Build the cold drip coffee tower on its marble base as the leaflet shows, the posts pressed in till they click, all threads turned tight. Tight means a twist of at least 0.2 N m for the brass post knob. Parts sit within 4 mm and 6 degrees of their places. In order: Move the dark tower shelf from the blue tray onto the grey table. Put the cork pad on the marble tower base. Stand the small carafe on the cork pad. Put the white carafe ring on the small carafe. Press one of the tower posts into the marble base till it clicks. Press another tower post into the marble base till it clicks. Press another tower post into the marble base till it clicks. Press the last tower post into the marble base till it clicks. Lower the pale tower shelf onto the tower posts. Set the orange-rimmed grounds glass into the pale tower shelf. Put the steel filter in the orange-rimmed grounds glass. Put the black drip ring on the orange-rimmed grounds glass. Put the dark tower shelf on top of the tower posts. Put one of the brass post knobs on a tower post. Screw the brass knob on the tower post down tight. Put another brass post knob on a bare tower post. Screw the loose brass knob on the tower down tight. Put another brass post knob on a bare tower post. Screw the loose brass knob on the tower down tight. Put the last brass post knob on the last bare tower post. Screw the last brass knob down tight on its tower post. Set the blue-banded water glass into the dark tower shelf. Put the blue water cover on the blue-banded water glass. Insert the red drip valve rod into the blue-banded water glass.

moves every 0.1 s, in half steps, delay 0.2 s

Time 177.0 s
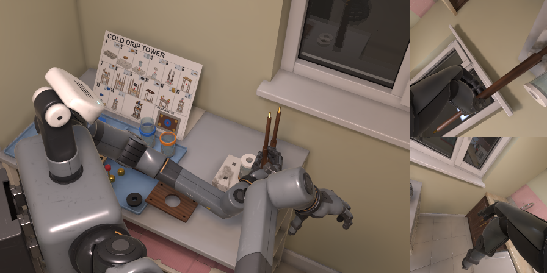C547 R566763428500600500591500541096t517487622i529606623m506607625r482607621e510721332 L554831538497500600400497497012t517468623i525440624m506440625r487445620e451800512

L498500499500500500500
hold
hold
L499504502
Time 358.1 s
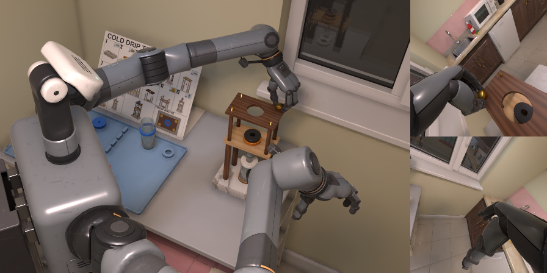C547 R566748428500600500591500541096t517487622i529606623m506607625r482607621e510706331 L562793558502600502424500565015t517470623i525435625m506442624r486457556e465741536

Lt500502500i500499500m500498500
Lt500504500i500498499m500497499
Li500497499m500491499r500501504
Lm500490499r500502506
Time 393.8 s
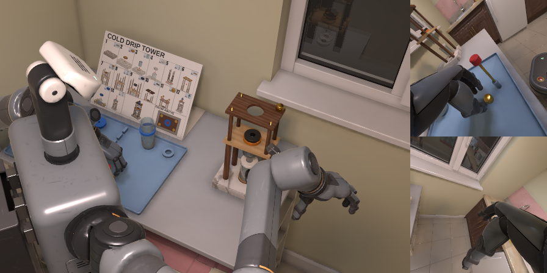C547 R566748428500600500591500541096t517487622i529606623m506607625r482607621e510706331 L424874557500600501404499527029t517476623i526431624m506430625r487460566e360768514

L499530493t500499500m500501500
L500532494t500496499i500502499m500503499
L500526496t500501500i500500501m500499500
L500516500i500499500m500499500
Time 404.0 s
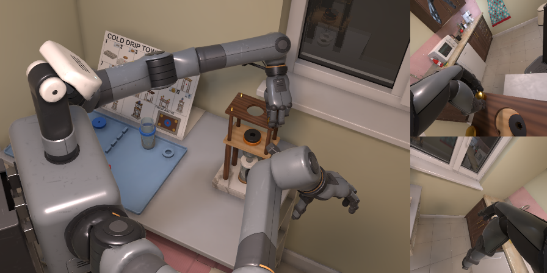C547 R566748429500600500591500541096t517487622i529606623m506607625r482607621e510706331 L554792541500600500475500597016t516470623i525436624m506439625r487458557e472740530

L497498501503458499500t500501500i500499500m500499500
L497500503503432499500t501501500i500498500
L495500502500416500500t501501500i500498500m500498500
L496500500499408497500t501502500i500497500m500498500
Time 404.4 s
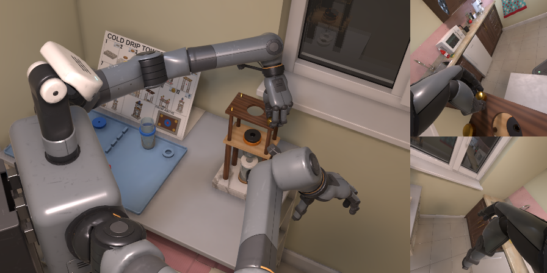C547 R566748428500600500591500541096t517487622i529606623m506607625r482607621e510706331 L554792541499600502448498585019t515472624i525435624m506438625r487458557e460746538

L497500501501404498500t500503500i500497500m500497499
L500500500501402498500
L501500498501402498500
L501500498502402496500m500498500r500501501
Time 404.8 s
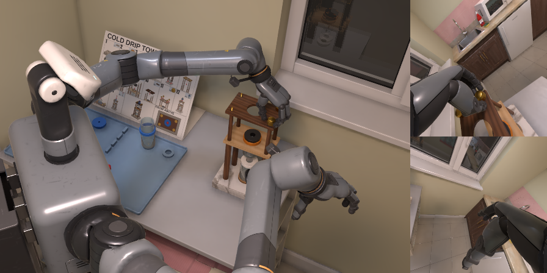C547 R566748428500600500591500541096t517487622i529606623m506607625r482607621e510706331 L553792541498600501405498531025t516475624i525432624m506434624r487458557e443752546

L503500499502402496500i500501500m500498500r500501502
L503498499502404496500r500501503
L503498499501404498500
L502500501501402498500t501500500i500499500r500501505e550516467
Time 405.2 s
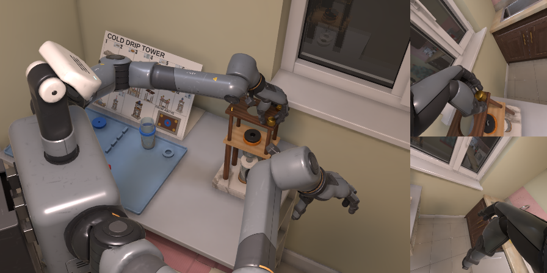C547 R566748428500600500591500541096t517487622i529606623m506607625r482607621e510706331 L553792541499600501408499460027t516475624i525432624m506432624r487459559e442757544

L502500501503402499500r500501505
L503498499503402499500r500501505
L503500499502402501500r500500503
L503500499502404501500r500500502
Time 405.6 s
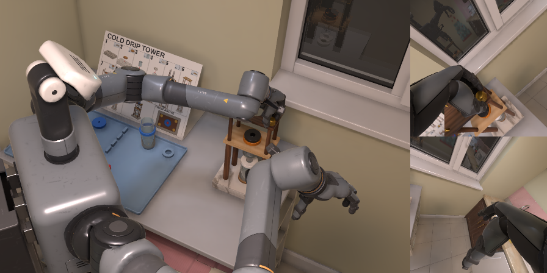C547 R566748428500600500591500541096t517487622i529606623m506607625r482607621e510706331 L553792541500600500459500409027t517475624i525431624m506431624r487460564e455761535

L501498498502430501500
L499498497504468502500r500500501
hold
hold
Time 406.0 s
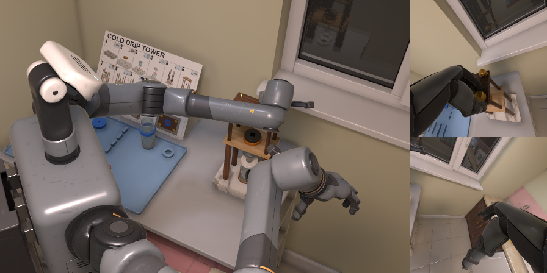C547 R566748428500600500591500541096t517487622i529606623m506607625r482607621e510706331 L554792540500600501508501400027t517475624i526431624m506431624r487460566e466760525

L499500502500500500500
hold
Lt500496500i500502500m500503500
L503500499498502499500t500494500i500504500m500505500
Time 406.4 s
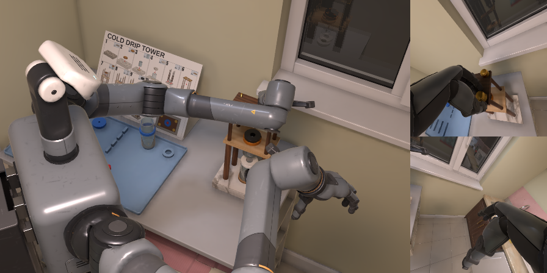C547 R566748428500600500591500541096t517487622i529606623m506607625r482607621e510706331 L553792541500600501508501400027t517475624i525431624m506431624r487460566e467760524

L500498500498504499500
L497498503498506499500t500495500i500504500m500505500
L499500502500512500500t500499500i500504500m500499500
L499500502500522500500t500496499i500501500m500501500
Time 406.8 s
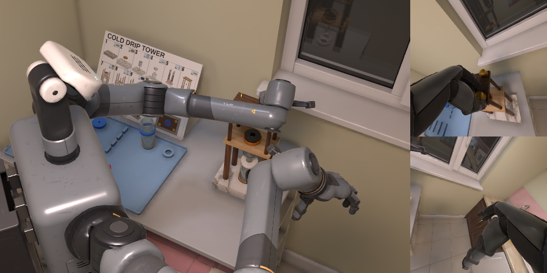C547 R566748428500600500591500541096t517487622i529606623m506607625r482607621e510706331 L554792541500600500504500400018t517471624i525435625m506436625r487460566e466760525

L499500502500538500500t501491497i500502499m500502498r500500498
L499500502500564500500t501486496i500503499m500506498r500500497
L497500503501588498500t500488496i500504499
L497498503499598497500r500500497
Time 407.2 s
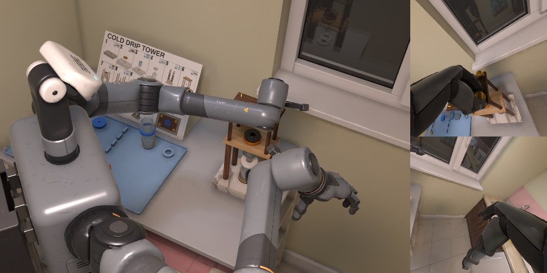C547 R566748428500600501591500541096t517487622i529606623m506607625r482607621e510706331 L554793540499600501466500406016t517469623i525436624m506436624r487460564e459762531

L496498505498600499500r500500497
L498498504500600500500t500489497i500504499
L498498504500600500500r500500497
L498498504500600500500
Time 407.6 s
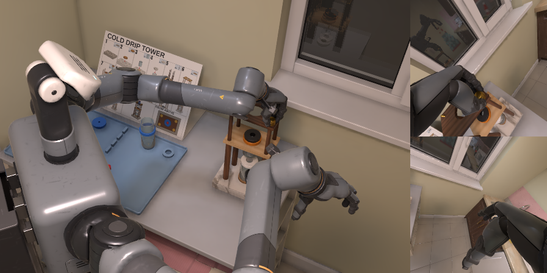C547 R566748428500600501591500541096t517487622i529606623m506607625r482607621e510706331 L554793540499600501416499446016t518469623i525436624m506436624r487460561e445760541

L500498504500600500500
L500498504498602499500t499489497r500499498
L501498503498600499500
L503498503498600499500
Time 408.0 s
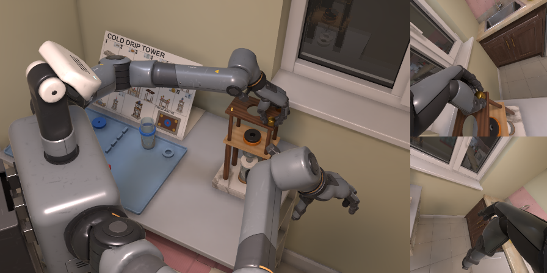C547 R566748428500600501591500541096t517487622i529606623m506607625r482607621e510706331 L553793541499600501402499519016t518469623i525436624m506436624r487460559e442754545

L503498503500602500500m500506498r500499499
L504496502501600498500
L504498502498600499500
L504496500498582499500r500499499
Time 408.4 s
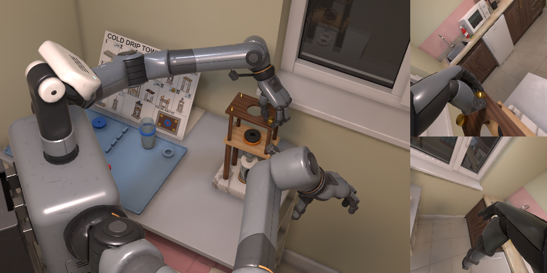C547 R566748428500600500591500541096t517487622i529606623m506607625r482607621e510706331 L553793541501600502441499581016t518469623i525436624m506436624r487458557e456748540

L503496497500544500500
hold
hold
L503496497499494502500t499491498i500503499m500504499
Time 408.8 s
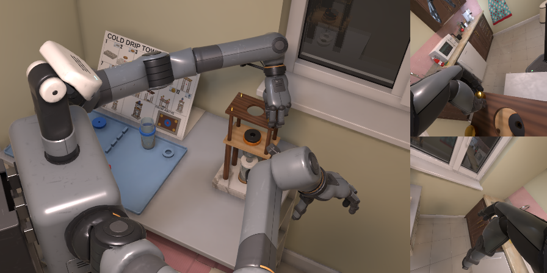C547 R566748428500600500591500541096t517487622i529606623m506607625r482607621e510706332 L553793541501600501475499597016t518469623i525436624m506436624r486457557e470741531

L505496498498484504500t499497499i500501499m500502499
L504496500501460503500t500501500i500499500m500499500
L503496499502436501500
L499496497501420498500t500501500i500498500m500497500
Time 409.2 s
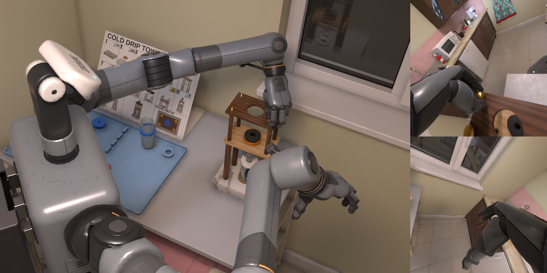C547 R566748428500600501591500541096t517487622i529606623m506607625r482607621e510706331 L554792541499600501455498589019t518471624i525435624m506436624r486457557e466744535

L498498499499408497500t500501499i500498500m500497500
L496498498498400499500t501502499i500496500m500497500
L497500497498400499500i500498500m500498500
L500502494501400498500r500500501
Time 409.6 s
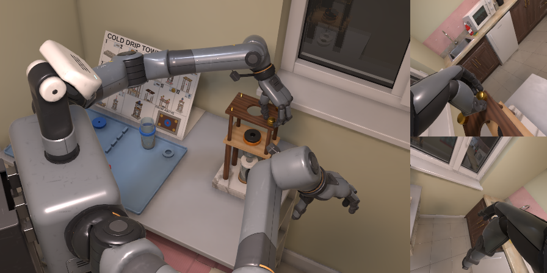C547 R566748428500600500591500541096t517487622i529606623m506607625r482607621e510706331 L554792542499600501412499547023t517473623i525433624m506433624r486457557e447752544

L502502496501398498500t499501500m500499500r500501505
L503502499501398498500
L502502501500396500500r500501505
L502500501502396501500r500501505
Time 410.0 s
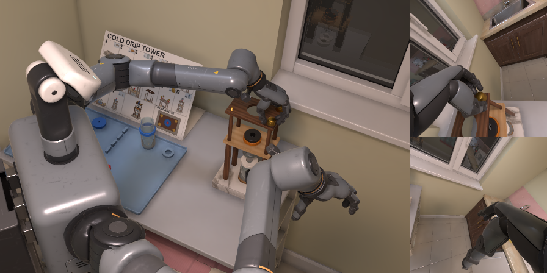C547 R566748428500600500591500541096t517487622i529606623m506607625r482607621e510706331 L554792540500600500403500474026t517475623i525432624m506431624r487458560e441757544

L502502501502396501500r500501505e562516460
L500502500502396501500
L500502500501394503500
L501500498501408503500
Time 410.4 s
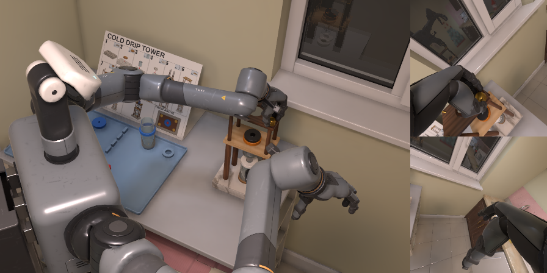C547 R566748428500600500591500541096t517487622i529606623m506607625r482607621e510706331 L554792541501600500450500414026t517475623i525432624m506431624r487459566e453761536

L501500498503448503500
L498500499503482503500
hold
hold
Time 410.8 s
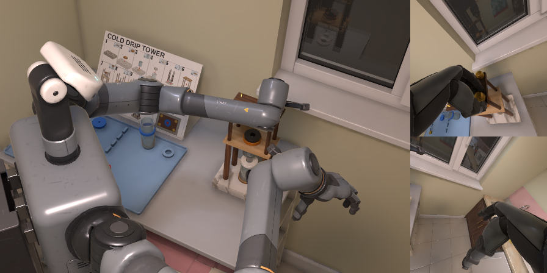C547 R566748428500600500591500541096t517487622i529606623m506607625r482607621e510706331 L554792540500600501491501400026t517475623i525432624m506431624r487459566e463761528

Li500499500
Li500500501m500501500
L500502500500502500500t500496500i500504500m500505500
L497504501500504500500
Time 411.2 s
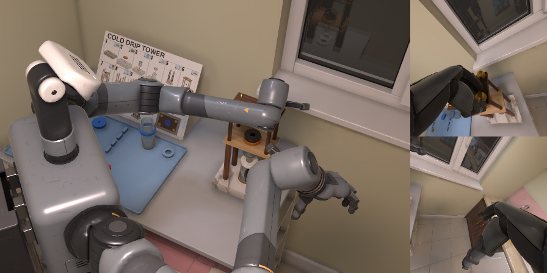C547 R566748428500600500591500541096t517487622i529606623m506607625r482607621e510706331 L554792541500600501491501400027t517475623i526431625m506431624r487459566e463761528

L495504502499506502500i499506500m500505500
L497502503499508502500t500497500i500502500m500505500
L497500501500516500500t500502500i500499500m500505500
L498500499500530500500m500505500
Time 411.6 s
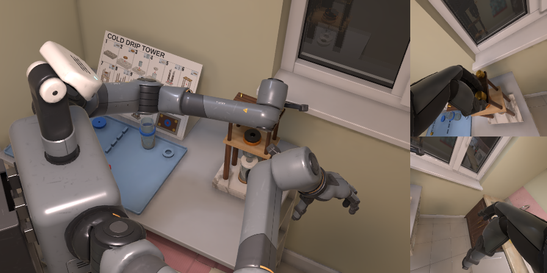C547 R566748428500600500591500541096t517487622i529606623m506607625r482607621e510706331 L554792541499600501487500401019t517472623i525435625m506437625r487459566e462762529

L500500500498554499500t500498499i500504499m500501499
L500500500498580499500t500493499i499506499m500502498r500500498
L498498499498594499500t501490498i499507499m500503498r500500497
L498498499498596499500t501490498
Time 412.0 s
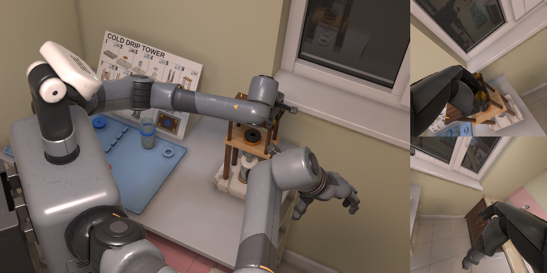C547 R566748428500600500591500541096t517487622i529606623m506607625r482607621e510706331 L553793541499600500441500419017t517471623i525436625m506440624r487459565e453762535

L498498499500598500500i499508498m500505498r500500497
L498498499500600500500t500491498r500500497
L498500499498598499500
L498500499498598499500r500500497
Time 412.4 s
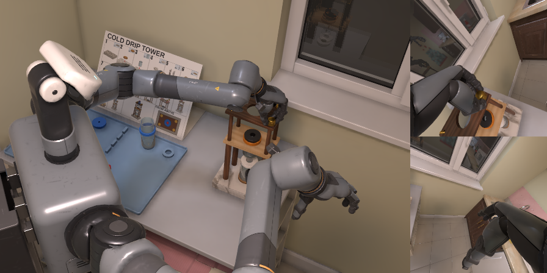C547 R566748428500600500591500541096t517487622i529606623m506607625r482607621e510706331 L553793541498600501404499471016t517470623i525435625m506440624r487459562e442759543

L498498499500598500500
L500498500499598502500
L500498500499598502500r500499498
L498498499497600501500
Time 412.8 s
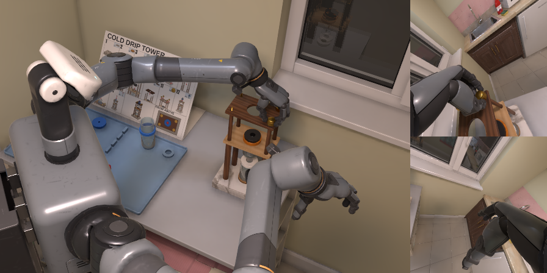C547 R566748428500600500591500541096t517487622i529606623m506607625r482607621e510706331 L554793541499600502410498543016t517470623i525436625m506440624r487459559e445753545

L500498500497600501500
L500500500500598500500r500499498
L499498497500570500500
hold
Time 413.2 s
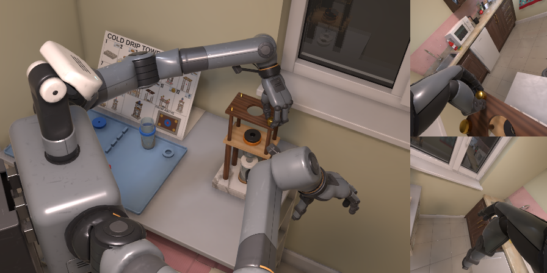C547 R566748428500600500591500541096t517487622i529606623m506607625r482607621e510706331 L554793541501600501469500595016t517470623i525436625m506440624r487458557e466744535

L498498499502506501500
Lt501490497m500503499
hold
Lt501491498i500506498
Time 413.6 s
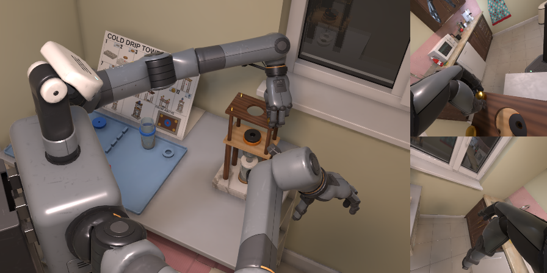C547 R566748428500600500591500541096t517487622i529606623m506607625r482607621e510706331 L554793541501600501475499597016t517471623i525436625m506440624r486458556e471741530

L496498500500494500500t500496499i500503499m500502499
L495496502500488500500t500501500i500499500m500500499
L495496502499466502500t500501500m500499500
L495498502500440500500t501502500i500498500m500498500
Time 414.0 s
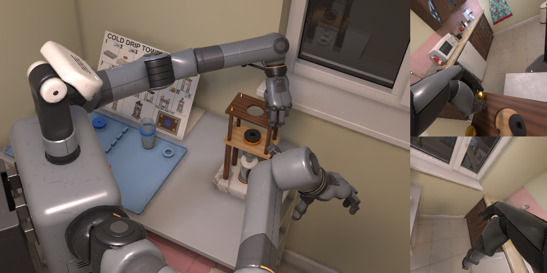C547 R566748428500600500591500541096t517487622i529606623m506607625r482607621e510706331 L554793541500600501468499595018t516472623i525435625m506439624r486458556e469742532

L495498502501422498500t501502500i500498500m500498500
L495498502500408500500t500504500i500496500m500497500
L496498500498398499500t500502500m500498499
L498500499499398497500
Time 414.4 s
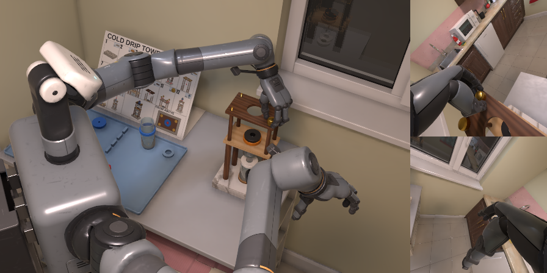C547 R566748428500600500591500541096t517487622i529606623m506607625r482607621e510706331 L553792542499600501419498559025t517475623i525432625m506434625r486458556e452750542

L499500497501400498500
L502500496501398498500
L502500496502396496500i500501500
L502498496502396496500
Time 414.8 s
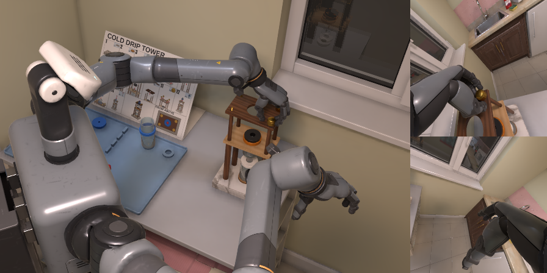C547 R566748428500600500591500541096t517487622i529606623m506607625r482607621e510706331 L553792542498600501400498496026t517475623i526430625m506434624r486458556e440755546

L501500498501394498500m500498500r500501503
L503500499501396498500r500501504
L503500499501396498500r500502506e568512454
L503498497503394499500r500501506
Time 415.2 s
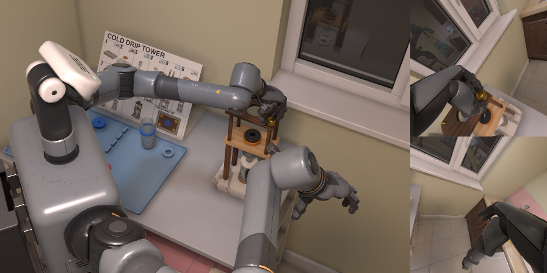C547 R566748428500600500591500541096t517487622i529606623m506607625r482607621e510706331 L553793541500600500438500421027t517475623i526431625m506432624r487459559e448761539

L502498496502402501500m500499500r500501505
L502498496502438501500r500500504
hold
hold
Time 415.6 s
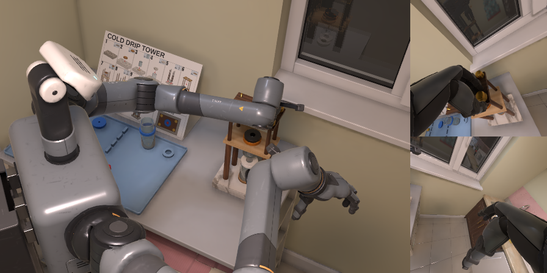C547 R566748428500600500591500541096t517487622i529606623m506607625r482607621e510706331 L553792541500600500489500401027t517475623i525431625m506432624r487460565e462762528

Lr500500501
hold
L500500500
hold
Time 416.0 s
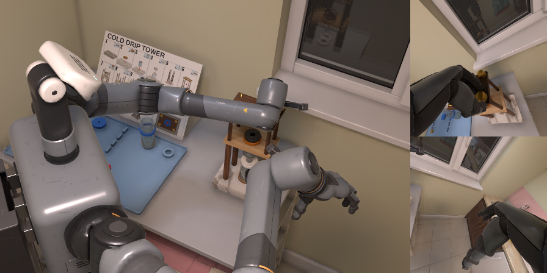C547 R566748428500600500591500541096t517487622i529606623m506607625r482607621e510706331 L553792541500600501490501400027t517475623i525431625m506431624r487460566e462762528

L500500500
L499500502
hold
hold
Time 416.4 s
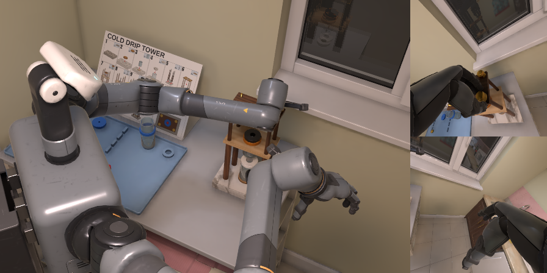C547 R566748428500600500591500541096t517487622i529606623m506607625r482607621e510706331 L553792541500600501490501400027t517475623i525431625m506431624r487460567e462762528

hold
L501500498t500496500i499507499m500504500
L502500496500502500500
L502500496500506500500t500496501m500504501
L501500498500508500500t500496500i500499500m500504500
